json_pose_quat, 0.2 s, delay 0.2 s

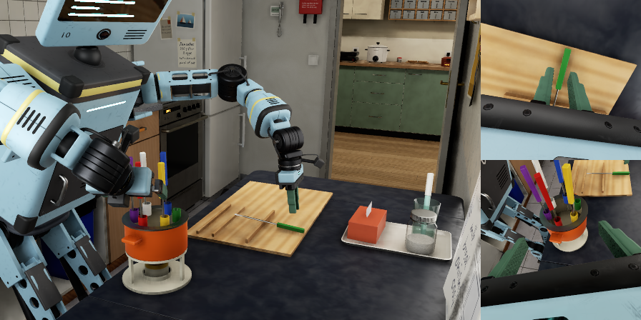R 425 -287 1031, -26 82 -52, 95 30 0, 110. L 615 273 834, 14 0 -99, 1 -100 0, 23. Base. Camera 963 -1102 1369, -34 90 -27, 93 36 2
{"right": {"position": [0.425, -0.287, 1.031], "rotation": [0.396, -0.514, -0.702, -0.292], "gripper": 0.110}, "left": {"position": [0.615, 0.273, 0.834], "rotation": [0.000, -0.998, -0.007, -0.069], "gripper": 0.023}, "base": [0.000, 0.000, 0.000]}

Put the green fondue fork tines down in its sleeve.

{"right": {"position": [0.425, -0.287, 1.030]}, "left": {"position": [0.624, 0.264, 0.787], "rotation": [0.000, -0.998, -0.004, -0.069]}}
